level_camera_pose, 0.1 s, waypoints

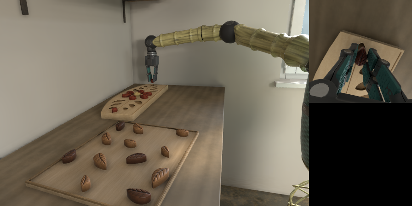R -21 288 1523, 0 100 -1, 95 0 -30, 21. Base. Camera 362, -1 29 96, 100 2 0
R495572631500600499595500470021 B500500500

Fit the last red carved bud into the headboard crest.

R494576631499600500595501468011
